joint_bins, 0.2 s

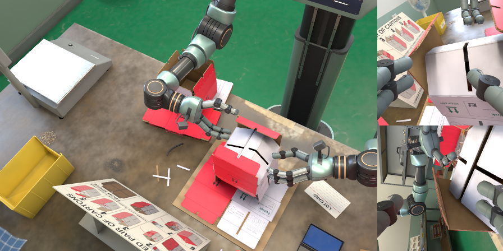R joints 24 8 75 88 -104 81, 502 -69 287, -18 97 -18, 28 -12 -95, 81, tips 0 -50 146, 12 48 147, -12 48 147. L joints 7 13 93 85 -71 -10, 539 99 256, 36 -91 -23, -88 -24 -42, 60, tips 0 39 145, 12 -38 146, -12 -38 146. Torso joints 893. Base. Camera 943 203 1151, -37 -36 -85, -55 83 -12

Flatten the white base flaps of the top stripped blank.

130 125 134 119 129 141 166 128 128 128 128 128 128 128 128 128 132 128 128 120 118 178 122 128 128 128 128 128 128 128 128 128 128 128 128 128
